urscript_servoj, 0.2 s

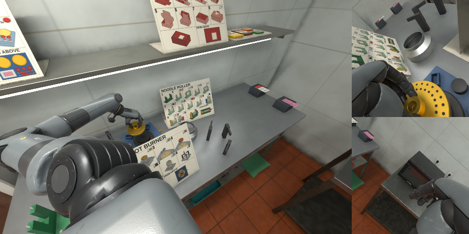R joints 45 99 -13 100 -85 83 -159, 514 -329 585, 0 0 -100, 100 0 0, 96, tips 17 -13 122, 29 106 123, 6 107 125, -18 107 121. L joints -53 56 39 93 103 -53 -56, 228 669 171, -1 2 -100, -99 17 1, 23, tips 17 -26 123, 25 -67 125, 6 -65 124, -14 -43 56. Torso joints 857. Base. Head 54 43. Camera 102 68 767, 42 60 -68, 81 -58 0
servoj([0.7926, 1.7312, -0.2321, 1.7447, -1.4905, 1.4460, -2.7777]) # right
rq_move(0) # right
set_thumb([0.017, -0.013, 0.122]) # right
set_index([0.029, 0.106, 0.123]) # right
set_middle([0.006, 0.107, 0.125]) # right
set_ring([-0.018, 0.107, 0.121]) # right
servoj([-0.9166, 0.9842, 0.6746, 1.6237, 1.8015, -0.9299, -0.9762]) # left
rq_move(194) # left
set_thumb([0.017, -0.026, 0.123]) # left
set_index([0.025, -0.067, 0.125]) # left
set_middle([0.006, -0.065, 0.124]) # left
set_ring([-0.014, -0.043, 0.056]) # left
set_torso([0.857])
set_base([0.000, 0.000, 0.0000])
set_head([0.9508, 0.7491])

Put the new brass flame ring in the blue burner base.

servoj([0.7689, 1.7528, -0.2173, 1.7515, -1.4721, 1.4312, -2.7793]) # right
servoj([-0.9252, 0.9793, 0.6837, 1.6309, 1.8042, -0.9316, -0.9780]) # left
rq_move(232) # left
set_thumb([0.021, -0.059, 0.110]) # left
set_index([0.023, -0.047, 0.118]) # left
set_middle([0.006, -0.051, 0.118]) # left
set_ring([-0.013, -0.043, 0.056]) # left
set_base([0.021, 0.000, 0.0041])
